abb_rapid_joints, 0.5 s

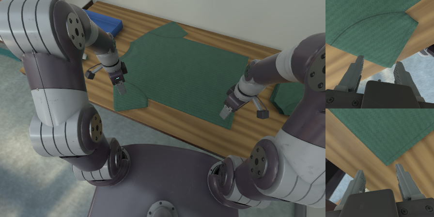R joints 5 2 14 129 0 35 -47, 325 -214 126, -1 0 -100, 67 -74 0, 60. L joints 11 8 24 108 1 39 -71, 393 252 114, 1 -1 -100, -86 -51 -1, 60. Torso joints 628. Base. Head 8 62. Camera 5 9 684, 46 7 -88, 14 -99 0
T_ROB_R: MoveAbsJ [5.4,2.3,13.8,129.1,-0.2,35.2,-47.0], vmax, fine, tool0;
T_ROB_R: g_MoveTo 60.0;
T_ROB_L: MoveAbsJ [11.1,8.2,23.8,108.5,0.7,38.8,-70.8], vmax, fine, tool0;
T_ROB_L: g_MoveTo 60.0;
Set_torso [627.7];
Set_base [0.0,0.0,0.0];
Set_head [8.1,62.0];

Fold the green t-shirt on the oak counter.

T_ROB_R: MoveAbsJ [8.2,5.4,16.9,129.2,-0.7,28.7,-60.7], vmax, fine, tool0;
T_ROB_R: g_MoveTo 52.0;
T_ROB_L: MoveAbsJ [13.9,6.1,26.3,112.6,0.5,34.5,-89.4], vmax, fine, tool0;
T_ROB_L: g_MoveTo 52.0;
